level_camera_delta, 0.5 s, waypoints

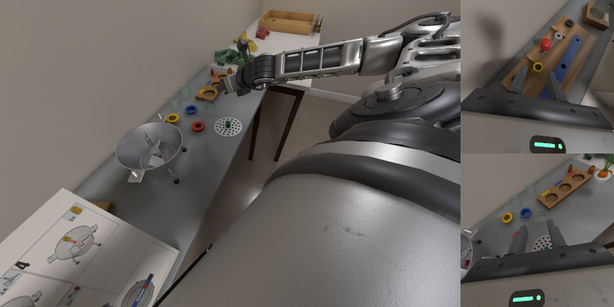R -19 323 558, -51 58 64, 78 0 63, 40. L -602 441 -198, -6 67 74, 100 0 8, 40. Base. Head -46 52. Camera 514, 0 79 61, 100 0 0

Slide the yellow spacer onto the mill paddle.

R500500500 L500533527500500500500 B500500500 E500500
